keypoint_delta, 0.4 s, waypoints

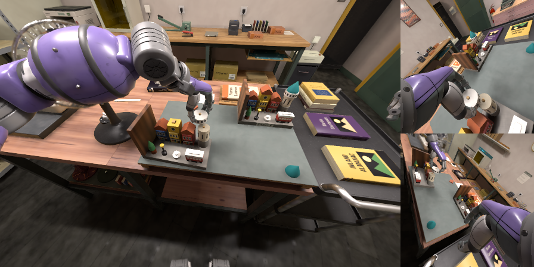R 430 184 189, 0 100 0, -48 0 88, 46, tips 15 16 124, 23 78 126, 7 77 125, -10 40 66. L -1 278 328, 0 100 0, -68 0 -74, 42, tips 15 -17 124, 24 -75 126, 6 -74 125, -10 -43 56. Base. Head 0 49. Camera 466, 0 75 66, 100 0 0

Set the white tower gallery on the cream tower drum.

R500500499503500497498500505t500500500m500501500r500500500 L514506478510500511490500489t503472493i498516497m500514496r500500500 B500499500
